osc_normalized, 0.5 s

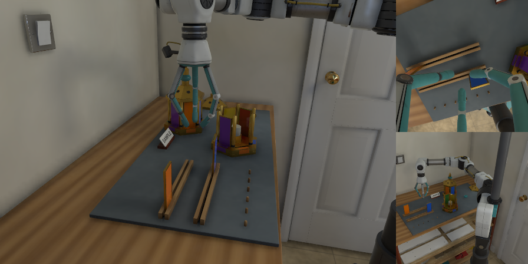R 597 -308 177, -1 2 -100, -100 -4 1, 33, tips 0 -23 199, 20 11 199, -20 11 199. Base. Camera 915 326 441, -42 -82 -38, -89 45 2

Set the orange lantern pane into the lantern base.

[0.473, 0.389, -0.083, -0.015, -0.005, 0.337, 0.62, 0.000, 0.000, 0.000, 0.000, 0.000, 0.000, 0.000, 0.000, 0.000, 0.000, 0.000, 0.000]
